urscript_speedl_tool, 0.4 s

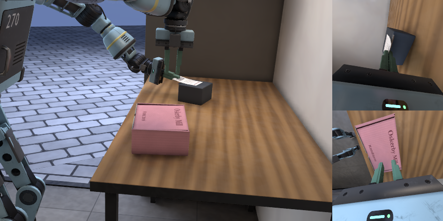R 31 252 1146, -2 100 1, 100 2 1, 22. L 65 395 1633, 87 18 -47, -16 98 9, 0. Base. Camera 480, 2 32 95, 100 -5 0

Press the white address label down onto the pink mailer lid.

speedl(in_tool([0.000, 0.000, 0.000, 0.00, 0.00, 0.00]), a=5) # right
rq_move(203) # right
speedl(in_tool([0.052, -0.132, -0.066, 0.00, -0.06, 0.00]), a=5) # left
rq_move(254) # left
set_base([-0.001, 0.000, 0.003])
